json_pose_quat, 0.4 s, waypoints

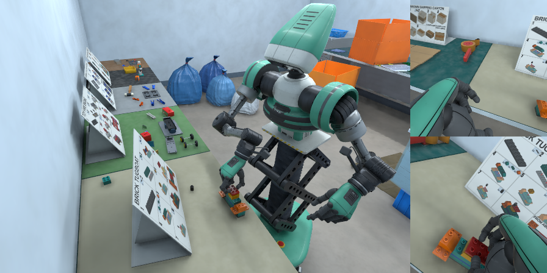R 474 132 74, -1 15 -99, 100 -6 -2, 16, tips 17 25 107, 18 67 108, 6 45 63, -10 43 56, -22 42 51. L 372 398 154, 26 -55 -80, -91 -42 0, 33, tips 15 -14 125, 15 -80 125, 7 -44 74, -10 -40 66, -21 -40 59. Base. Camera 955 680 754, -46 -72 -51, -84 54 0
{"right": {"position": [0.474, 0.132, 0.074], "rotation": [0.056, -0.728, -0.682, -0.049], "gripper": 0.016, "thumb": [0.017, 0.025, 0.107], "index": [0.018, 0.067, 0.108], "middle": [0.006, 0.045, 0.063], "ring": [-0.010, 0.043, 0.056], "little": [-0.022, 0.042, 0.051]}, "left": {"position": [0.372, 0.398, 0.154], "rotation": [0.170, 0.798, -0.511, 0.269], "gripper": 0.033, "thumb": [0.015, -0.014, 0.125], "index": [0.015, -0.080, 0.125], "middle": [0.007, -0.044, 0.074], "ring": [-0.010, -0.040, 0.066], "little": [-0.021, -0.040, 0.059]}, "base": [0.000, 0.000, 0.000]}

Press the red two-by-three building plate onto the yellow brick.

{"right": {"position": [0.474, 0.132, 0.062], "rotation": [0.056, -0.727, -0.682, -0.048], "gripper": 0.001, "thumb": [0.018, 0.035, 0.104], "index": [0.019, 0.057, 0.104], "ring": [-0.010, 0.042, 0.056], "little": [-0.022, 0.042, 0.050]}, "left": {"position": [0.373, 0.399, 0.154], "gripper": 0.034, "thumb": [0.016, -0.014, 0.124], "little": [-0.022, -0.040, 0.058]}, "base": [0.000, 0.000, 0.001]}
